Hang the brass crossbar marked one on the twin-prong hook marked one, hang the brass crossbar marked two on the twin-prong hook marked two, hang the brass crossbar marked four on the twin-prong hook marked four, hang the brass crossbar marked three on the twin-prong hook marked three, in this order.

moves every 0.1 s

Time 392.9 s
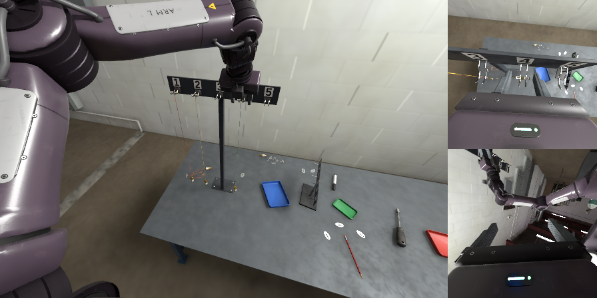C542 R543504271426507567438530428110e624567231 L514565388514584552596500473046e441508311 E515542

hold
hold
hold
R501498502499501502500 L498498498500500499504
R505496506498503505500e500506493 L498497497500500499509
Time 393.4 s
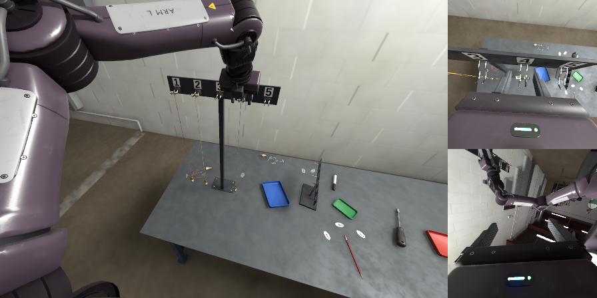C542 R544504271426506567437529428110e624567231 L514565387515584552596500473046e441508311 E515542

R511492512496505510500e500509485 L497494494
R518489518494507514496e499509488 L496490491500500500511
R526489525492510519500e497509495 L495488484
R532489531490512522494 L493488477500500500513
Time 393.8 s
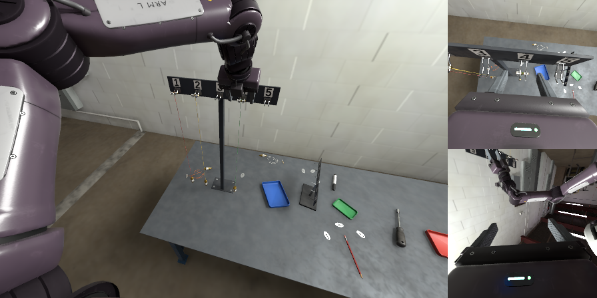C542 R553500279434498575425508434110e624571227 L513562384515584552596500473062e438506310 E515542

R536492535489514524500 L487490471e483491490
R538496536490515525500 L482491468500500500515e477492488
R539500534490516524497e498510489 L473493470e472494487
R541502533491516524495e499507485 L464493478500500500516e468493484
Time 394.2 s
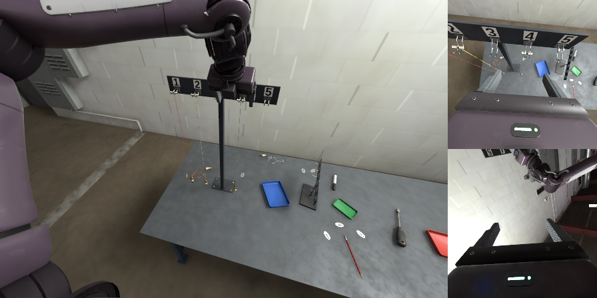C542 R570498295453490588418469452101e623575224 L506558371515584553596500473090e427502304 E515542

R542505532492517524500 L456492490e465497484
R543509531493517524500 L450492501499500500507e464505487
R543513531494517523500 L446492508499500500500e465510488
R543515530495518523495 L445492511e466512488
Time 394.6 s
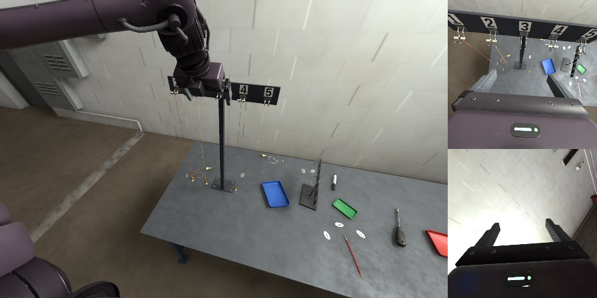C542 R590502309481488597426436477099e622579222 L485554371515584552596500473110e411504298 E515542

R543516526497519524500 L445491510e469513487
R542518521498519524500 L445490509e472513487
R541521517499519524500 L446490508e476513488
R539522515501520524496 L449491508e481511490
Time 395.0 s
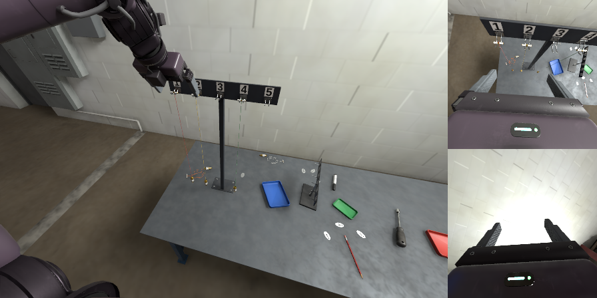C542 R610510319513490599451413497094e620582222 L462550376515584552596500473110e397510292 E515542

R538525513502520525500 L457493507e486509492
R536527510503520525497 L466495506
R534529507504521525500 L479496504
R533530504506521525500 L489497501
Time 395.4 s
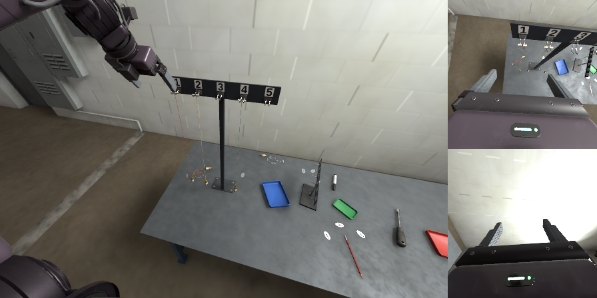C542 R626523325544497590487401503087e619587223 L447548379515584552596500473110e392513289 E515542

R531532501507521525500 L496498499
R529535499507521525496
R527536498507521524500 L500499498
R525537497508521523497
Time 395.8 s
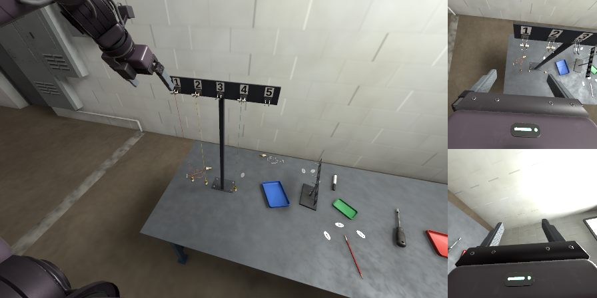C542 R639538325569509571523403490083e614593226 L446548379515584552596500473110e391514288 E515542

R525538495508522522500
R524539494509522521500
R523539495510522521500
R523540495510523520496
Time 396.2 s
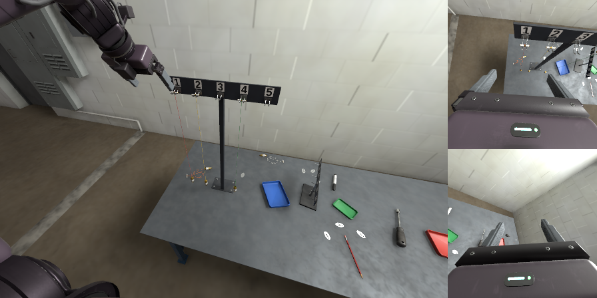C542 R650556324584527548546418465080e616591225 L446548379515584552596500473110e392514288 E515542

R522540496510524519500
R521539496511525518497
R520539497511525517500
R519538497512525516500
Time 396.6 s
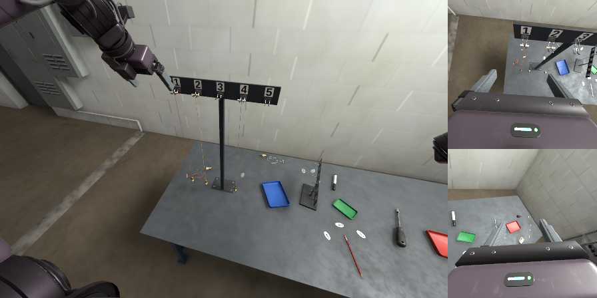C542 R660574322587545521547440435073e616590230 L446548379515584552596500473110e391514288 E515542

R517538497512526515500
R516538497513527515496
R515538498513527514500
R514537498513527513497
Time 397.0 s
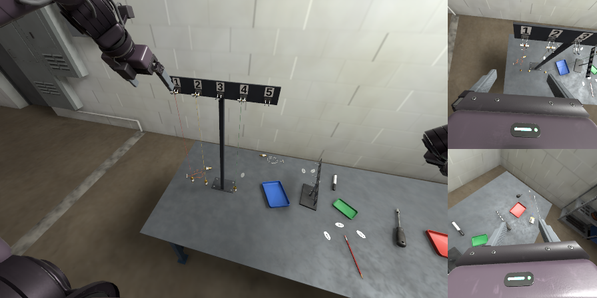C542 R667591322578562497525464410069e613590239 L446548379515584552596500473110e391514288 E515542

R512537498514528512500
R510537498514529512500
R508537497513530511500
R506536497513530510496
